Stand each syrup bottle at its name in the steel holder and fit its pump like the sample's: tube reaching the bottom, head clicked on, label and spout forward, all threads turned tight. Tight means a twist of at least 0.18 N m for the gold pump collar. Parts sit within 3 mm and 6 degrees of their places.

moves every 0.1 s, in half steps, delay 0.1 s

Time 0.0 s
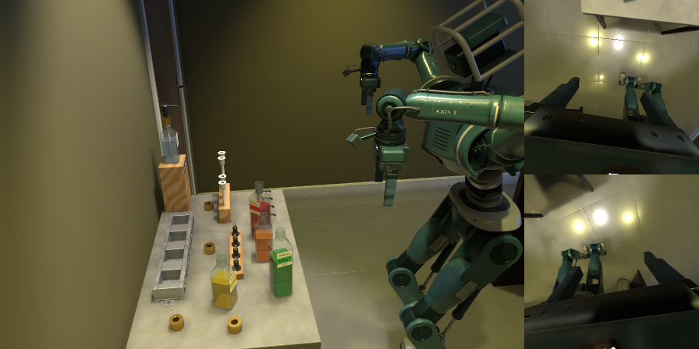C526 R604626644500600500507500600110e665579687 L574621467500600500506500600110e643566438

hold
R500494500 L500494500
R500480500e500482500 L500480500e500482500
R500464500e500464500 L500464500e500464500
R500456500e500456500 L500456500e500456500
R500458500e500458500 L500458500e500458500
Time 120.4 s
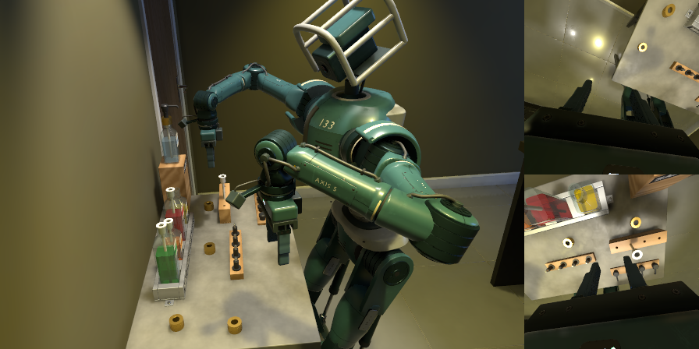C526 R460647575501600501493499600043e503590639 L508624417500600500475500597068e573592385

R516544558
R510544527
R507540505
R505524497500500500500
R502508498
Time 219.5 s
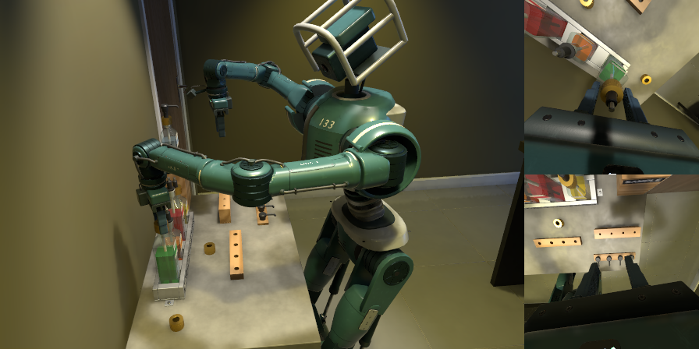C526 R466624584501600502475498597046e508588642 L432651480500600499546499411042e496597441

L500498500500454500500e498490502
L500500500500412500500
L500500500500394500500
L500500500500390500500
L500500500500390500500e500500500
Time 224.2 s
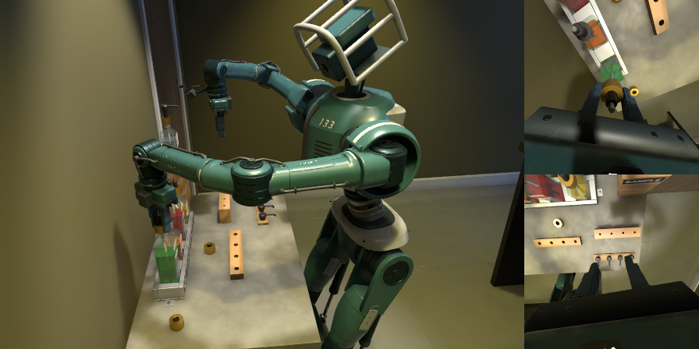C526 R466624584501600502475498597046e508588642 L432651480500600499580499440034e496597441

L500500500500512500500
L500500500500520500500
L500500500500514500500
hold
L500500500500504500500
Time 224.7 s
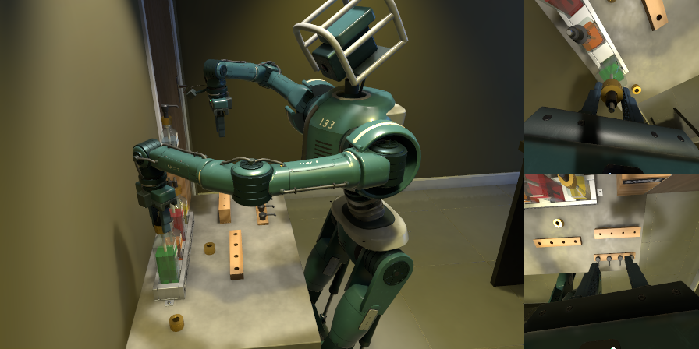C526 R466624584501600502475498597046e508588642 L432651480500600499575499434034e496597441

hold
L500500500500504500512
hold
hold
hold
hold
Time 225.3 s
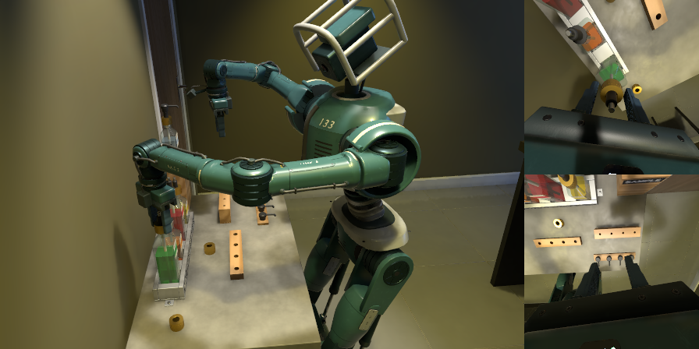C526 R466624584501600502475498597046e508587642 L432651480500600499574499433046e496597441

hold
L500484500500500500506
L498468500
L497454497500498500500
L494452489500494500500
L482482471500478500500e501484504
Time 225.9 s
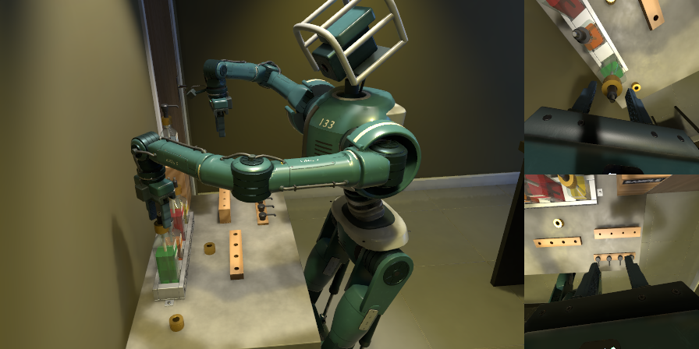C526 R466624584501600502475498597046e508587642 L432645480500600499574499433052e496594442

L472518455500462500500
L471542449500444500500
L474550452500430500500
L482554455500422500500
L490556455498420500500
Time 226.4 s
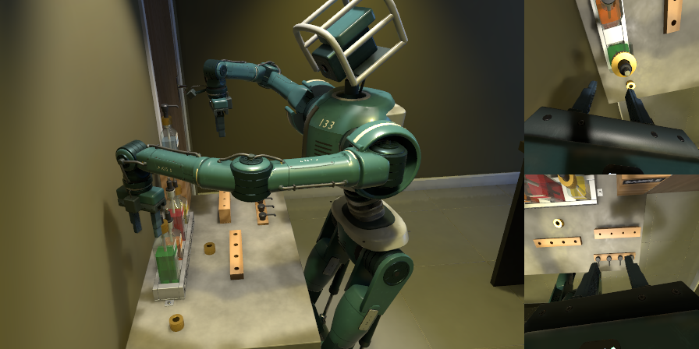C526 R466624584501600502475498597046e508588642 L426649469500600499595500469052e496596443

L502558453498420500500e509526474
L514558452500420502500e513522454
L527554455500420502500e522522440
L536550460500420500500e526522439
L540546465500422500500
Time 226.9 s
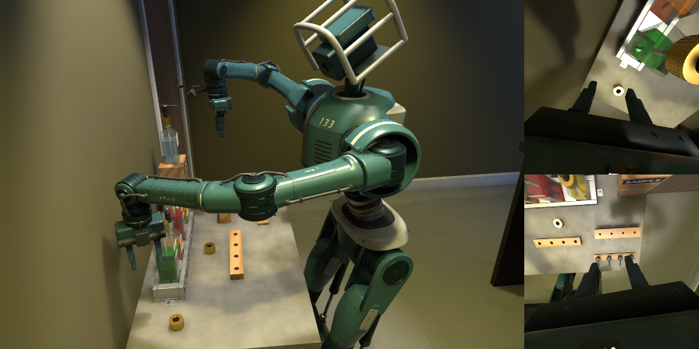C526 R466624584501600502475498597046e508588642 L428665456499600499590501544052e499603434

L542542467500426500500
L544548468502424500500
L545556470502426500500
L537564474500444498500e526524470
L528568480500464498500
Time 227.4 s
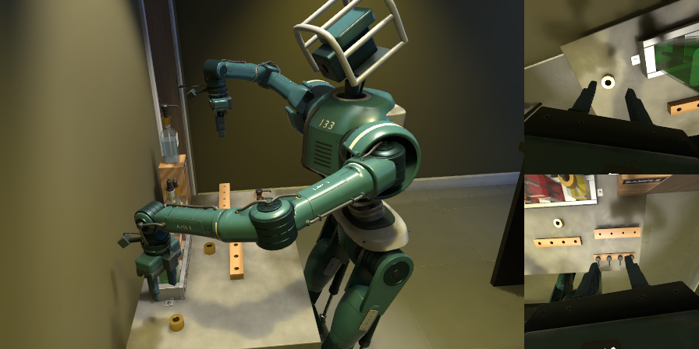C526 R466624584501600502475498597046e508588642 L439679447499600499538501592052e508610419

L514554489500482500500
L505534497
L500514500
L500504502500500500500
hold
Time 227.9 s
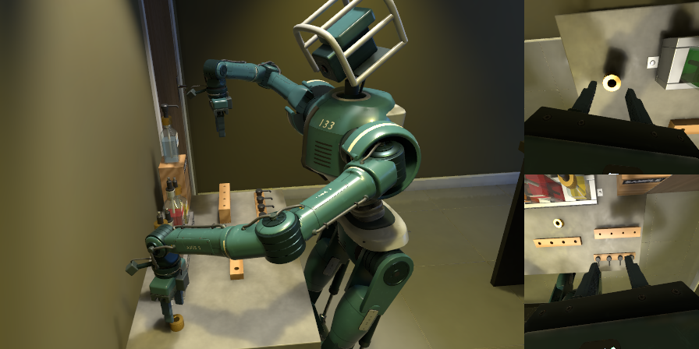C526 R466624584501600502475498597046e508588642 L443691444500600499522501598052e510615417

L500500500
hold
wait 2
L500512500
L500524500
L500536500
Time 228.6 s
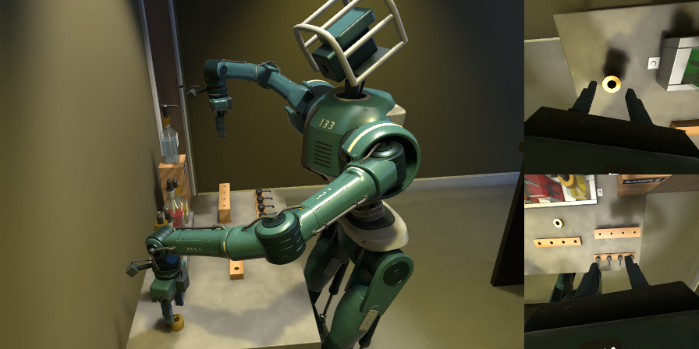C526 R466624584501600502475498597046e508588642 L443694444500600499522501598052e510617418

L500542500
L500536500
L498524500
L500512500
hold
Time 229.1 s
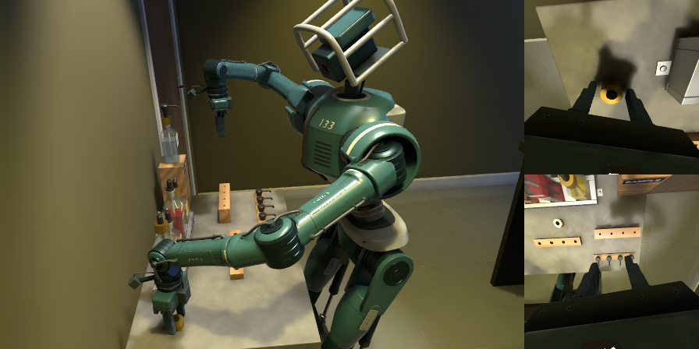C526 R466624584501600502475498597046e508588642 L443701444500600499522501598052e510621420

hold
L500500500500500500472
hold
hold
hold
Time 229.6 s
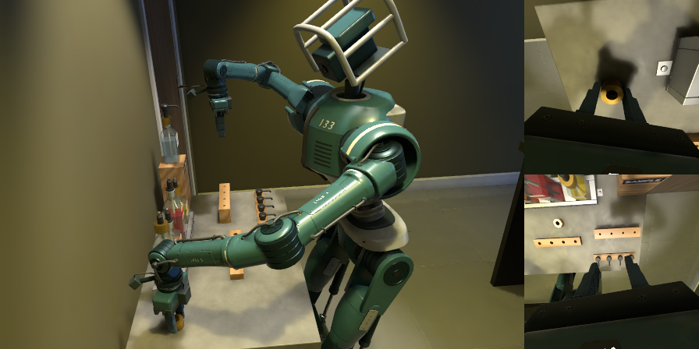C526 R466624584501600502475498597046e508588642 L443701444500600499522501598035e510621420

hold
hold
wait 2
L500486500
L500470502
L511450512500494500500e504468481
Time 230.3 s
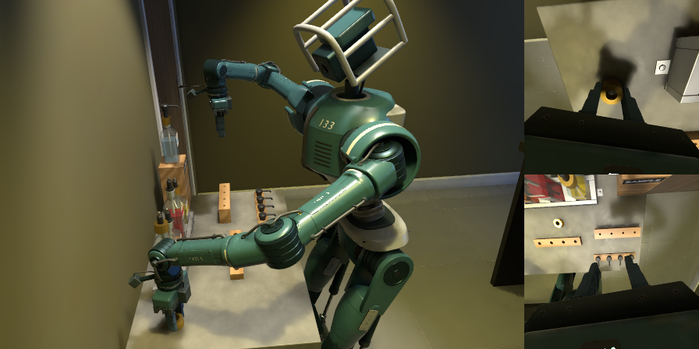C526 R466624584501600502475498597046e508588642 L443699444500600499522501597034e510620420

L524436526500484498500
L540430543502464498500
L554432560502442500500
L561438567500428500500
L559444565500422498500e502474491
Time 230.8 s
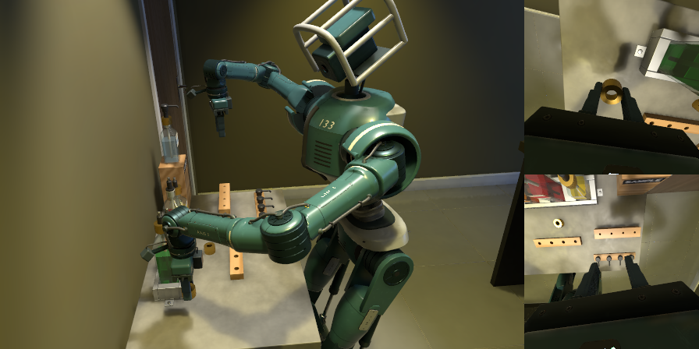C526 R466624584501600502475498597046e508588642 L453682456499600499488501599034e513612413

L551446567502420498500
L544444570502420498500
L526440574500420498500
L508438574500420498500
L484436571500420500500
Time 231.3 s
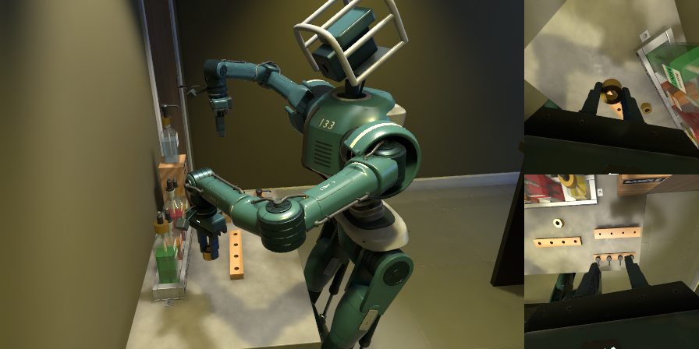C526 R466624584501600502475498597046e508588642 L464666475500600499423501564034e511606414

L465438567500420500500e458466560
L447442560500420500500
L436444555500420500500
L429448550500420500500
L426452548500422500500
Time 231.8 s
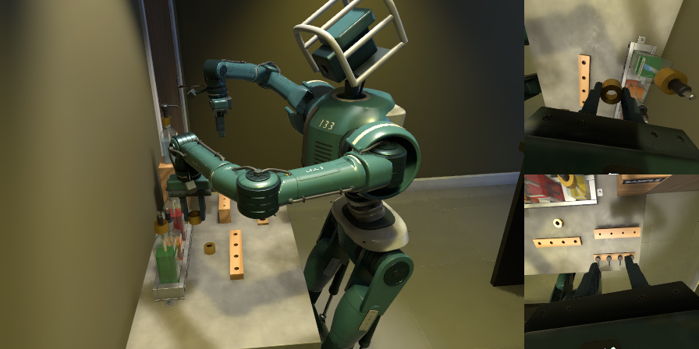C526 R466624584501600502475498597046e508588642 L451650492501600499400501493034e500599432

L424456547498434502500
L422460547498446502500
L433480541498462502500
L451508529498480502500
L470524514
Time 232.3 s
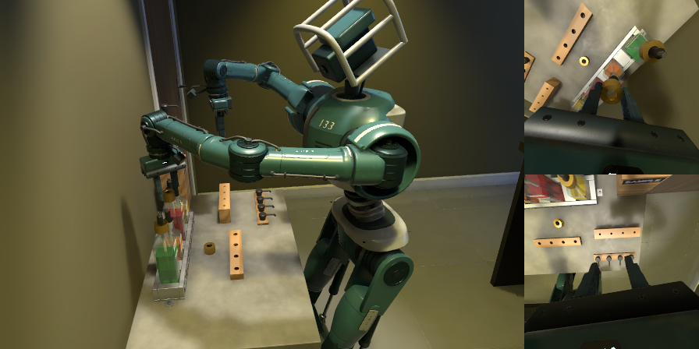C526 R466624585501600502475498597046e508588642 L433641504501600499417501444034e494593460

L487528505500498502500
L496522499
hold
hold
hold
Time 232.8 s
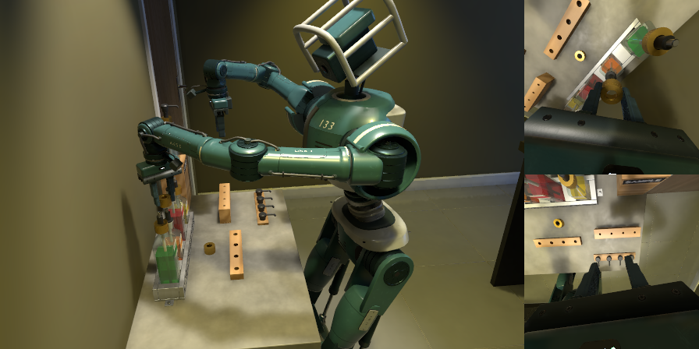C526 R466624584501600502475498597046e508588642 L430645505500600499418500443034e494595466

L500500500
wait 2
L500502500
L500506500
L500510502
L500510502
L500510502
L500512500
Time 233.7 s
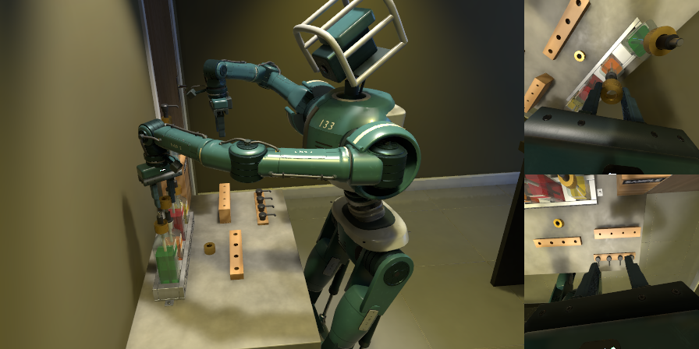C526 R466624584501600502475498597046e508588642 L430647506500600499418500443034e494596466

L500512500
L500510500
L500510500
L500514500
L500518500500500500500
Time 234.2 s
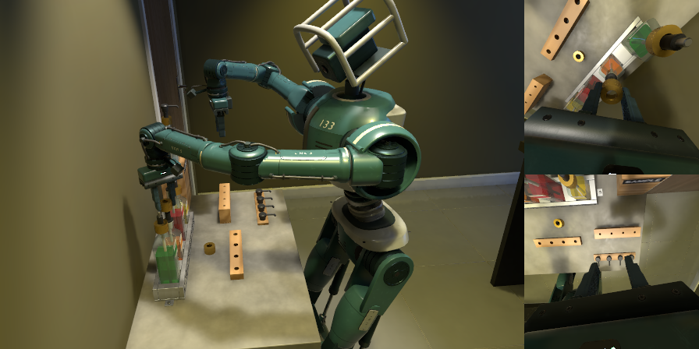C526 R466624584501600502475498597046e508588642 L430649506500600499418499443034e493597466

L498502500
hold
hold
hold
hold
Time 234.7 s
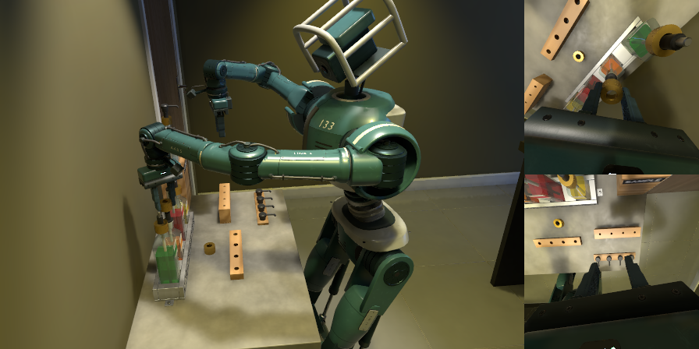C526 R466624584501600502475498597046e508588642 L430649506500600499418499443034e493597466

hold
Re502490502 L500486500
L500466500
L507432503500506500500
L514410507500512500500
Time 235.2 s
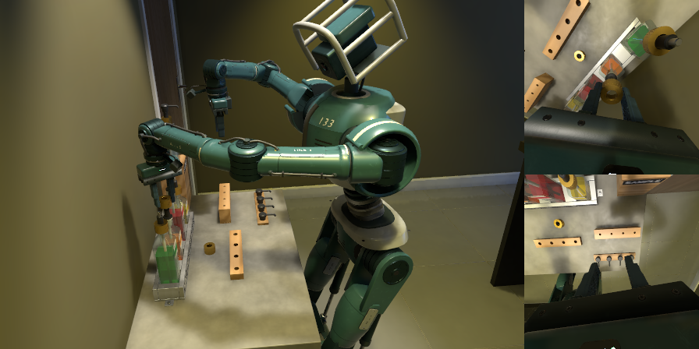C526 R466624584501600502475498597046e508587642 L430645505500600499418499443034e493595466

L522402510500516500500
L527420511500516500500
L522448508500510500500
L515470503
L506486501500502498500
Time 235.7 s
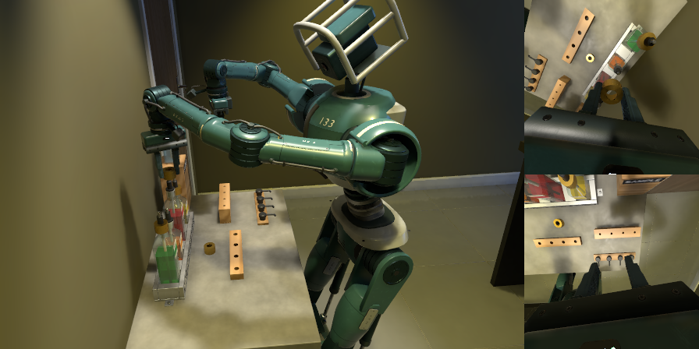C526 R466624584501600502475498597046e508587642 L436623508499600499412499453034e495584463

L502496502
L500500502500500500500
hold
B500500499
B503500489
B509499472
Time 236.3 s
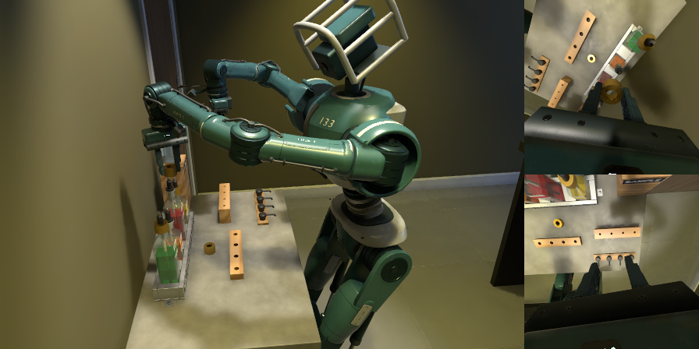C526 R466624584501600502475498597046e508587642 L436623508500600499411499454034e495584464

B514498456
B516497450
B514497455
B510499468
hold
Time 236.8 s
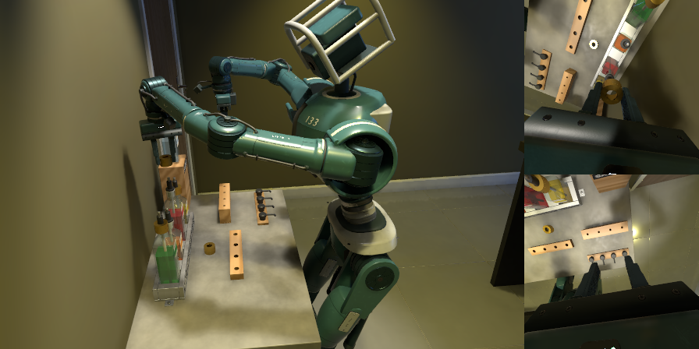C526 R469624599502600502490498599046e520587650 L429623528500600499406499467034e480584475

hold
hold
hold
hold
hold
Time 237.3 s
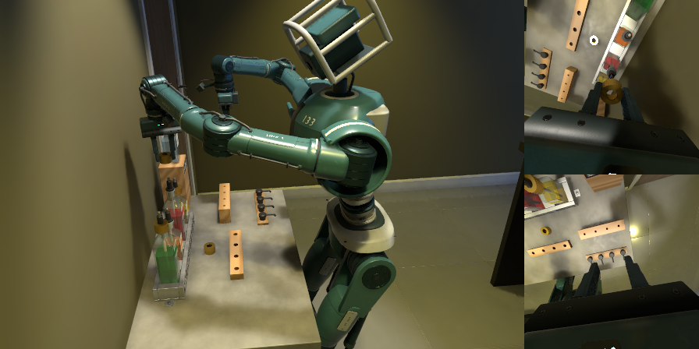C526 R471624601501600502492498600046e522587650 L428623530500600499405499469034e478584477

hold
L500502498
L500504498
L498510498
L500518500
L500528500
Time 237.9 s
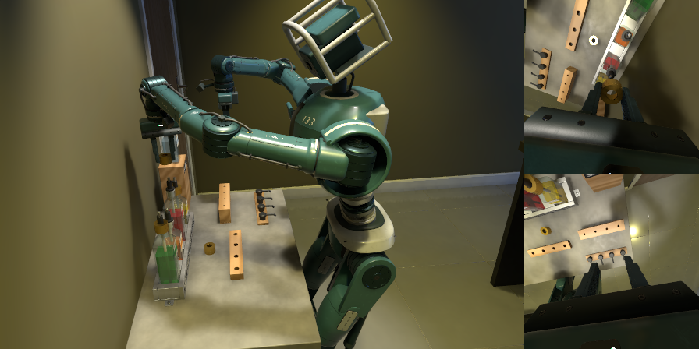C526 R471624601502600502492498600046e522587650 L428625530500600499405499469034e478585476

L500536500
L500536500
L500528500
L500514500
hold
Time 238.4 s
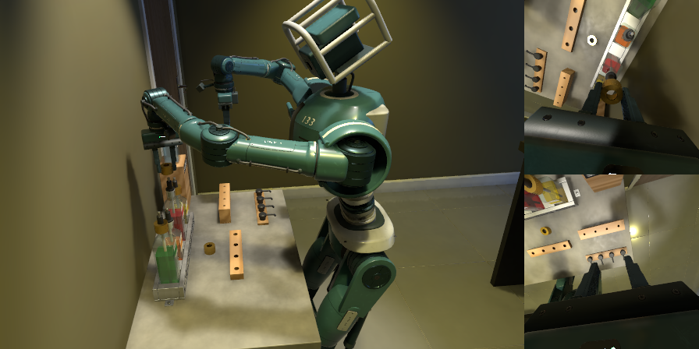C526 R470624601502600502492498600046e522587650 L428633530500600499405499469034e477590475

hold
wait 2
L500510500
L500524500
L500538500
L500542502
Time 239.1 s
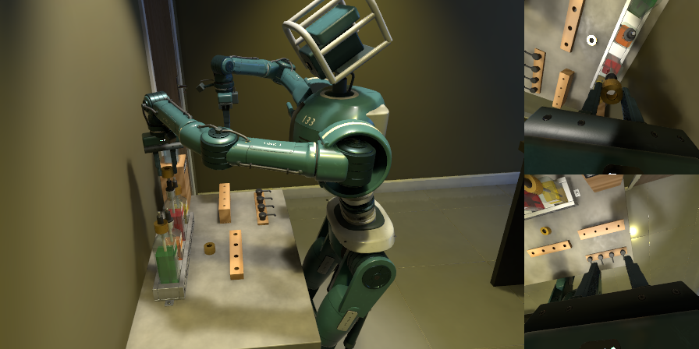C526 R471624601502600502492498600046e522587650 L428635530500600499405499470034e477591474

L500536502
L500524500
L500512500
hold
hold
